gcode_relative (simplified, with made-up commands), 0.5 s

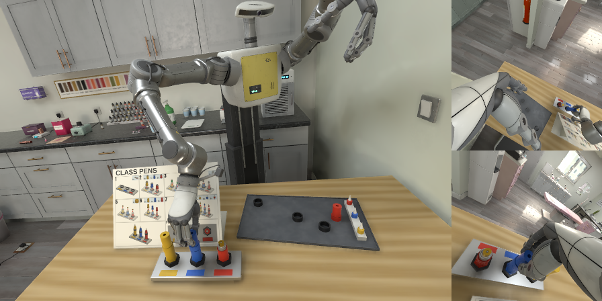R 594 -613 114, 0 1 -100, 67 -74 -1, 20, tips 16 33 134, 26 68 135, 7 69 135, -11 45 62. L 693 -204 586, -43 -54 -73, -79 -17 59, 104, tips 9 10 133, 25 -112 135, 6 -113 135, -11 -113 131. Base. Camera 1109 -708 593, -83 38 -40, 46 88 -12

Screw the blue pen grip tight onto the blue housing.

T1 G91 G1 X0.2 Y-0.3 Z-0.1 A0.0 B-0.2 C-52.7 S4.7
T1 M100 (ring) 0.0 0.8 -1.0
T2 G91 G1 X0.5 Y0.4 Z-0.2
